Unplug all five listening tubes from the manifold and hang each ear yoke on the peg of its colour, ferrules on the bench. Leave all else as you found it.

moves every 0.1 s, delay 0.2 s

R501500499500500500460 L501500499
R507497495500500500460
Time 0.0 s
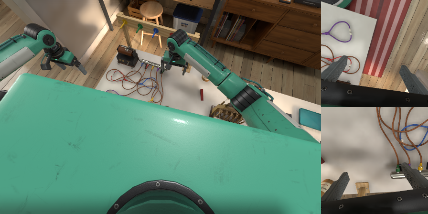C569 R521665371501600501403501526110e585617303 L389651362500600500403500526110e350584278 E515570

R517491488500500500460
R530483479500500500460
R542475471500500500460
R549471466500500500476
R551470465e555486480
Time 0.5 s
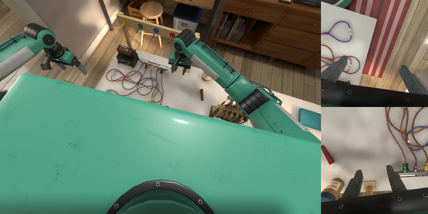C569 R530659365501600501403501526040e592617300 L389651362500600500403500526110e350584278 E515570

R552470465e561472483
R552470465e562465482
R552470465e560460479
R551470465e554462474 L500500498
R551469464e547468467
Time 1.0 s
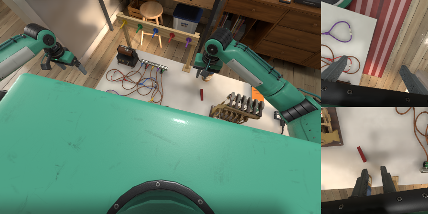C569 R556643348501600502403500526026e622609288 L389651363500600500403500526110e350584278 E515570

R551469464e542472461
R552469465
R553470465
R551471465
R550470466
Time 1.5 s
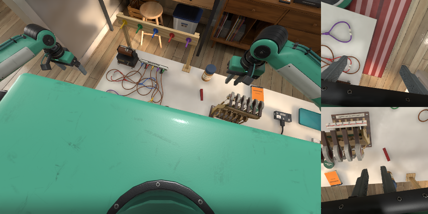C569 R582627330501600501403500526026e646593269 L389651363500600500403500526110e350584278 E515570

R543474471
R534481477
R520490486
hold
hold
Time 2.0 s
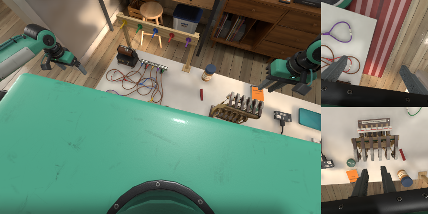C569 R603614316501600501403501526026e659578245 L388651363500600500403500526110e349584279 E515570

hold
hold
hold
hold
R501501497
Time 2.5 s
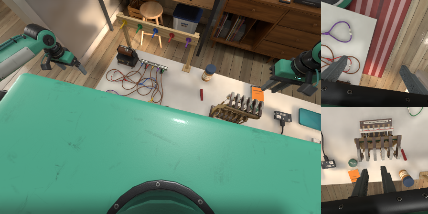C569 R604614315501600501403501526026e660577242 L389651363500600500403500526110e350584279 E515570

hold
hold
hold
B500502499
B498508498
B497516495
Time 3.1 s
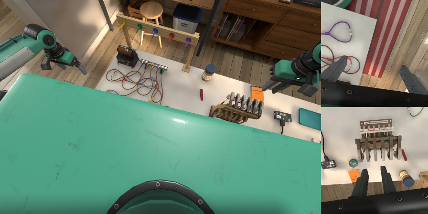C569 R604614315501600501403501526026e660576242 L388651363500600500403500526110e350584279 E515570

B495525492
R496499498500500500500 B494534490
R496500499 B492542488
B491549485
B490555482
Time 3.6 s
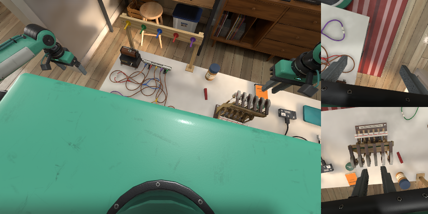C569 R604614314500600501403500526026e661576242 L388651363500600500403500526110e351584278 E515570

R499500499 B489560481
B488564481
B488568480
B488571478
B487573477
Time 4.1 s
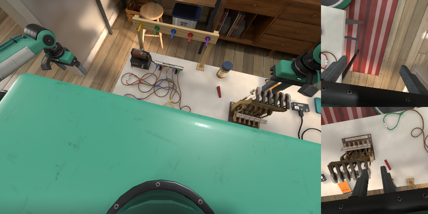C569 R604614314500600501403500526026e663576243 L388651363500600500403500526110e352584278 E515570

B487571478
B487570479
B488568479
B489563481
B489559482
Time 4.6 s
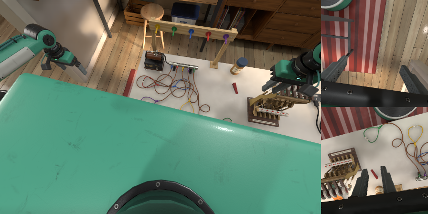C569 R605613315501600500403501526026e664576243 L389651363500600500403500526110e353584278 E515570

B490553484
B491548485
B493541487
B494533490
B495524493
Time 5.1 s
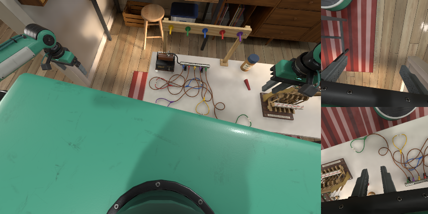C569 R605613315501600500403501526026e663576242 L389651363500600500403500526110e352584278 E515570

B497515496
hold
hold
hold
hold
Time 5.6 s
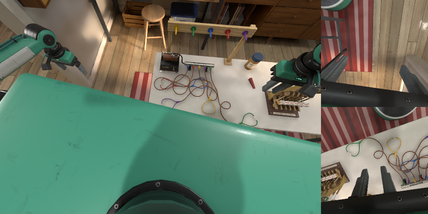C569 R605613314501600500403501526026e661576241 L389651363500600500403500526110e350584279 E515570

hold
hold
hold
hold
hold
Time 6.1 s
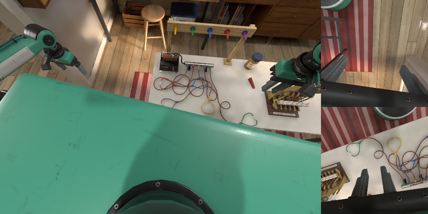C569 R605613314501600500403501526026e660576242 L389651363500600500403500526110e350584279 E515570

R501503499 L500502499
R500507499e500506502 L500507499e500505501
R500514498e500514502 L500514499e500512501
R500521498e500519502 L500521499e500518501
R500526499e500521501 L500526499e500521502
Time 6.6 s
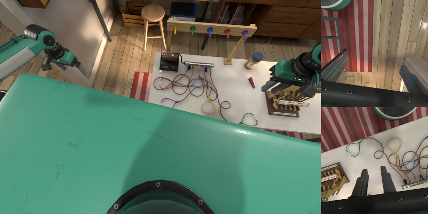C569 R604614315501600501403500526026e660576242 L388652363500600500403500526110e350584279 E515569

R500527499e500522502 L501526499e500522501
R500525499e500522502 L501524499e500521501
R501522499e500521502 L500522499e500520501
R500522499e500521502 L500522498e500520501
R500521499e500520502 L500521499e499519501
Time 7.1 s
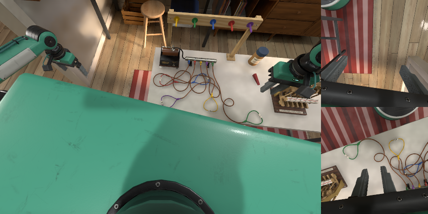C569 R604615314501600500403501526026e660576241 L389653363500600500403500526110e350584279 E515570

R500521499e500520502 L500521499e499519502
R501523499e500522501 L500523499e500520501
R500521499e500521502 L500520499e500519501
R500520499e500519502 L500520499e499518501
R500519498e500519502 L500518499e499518501
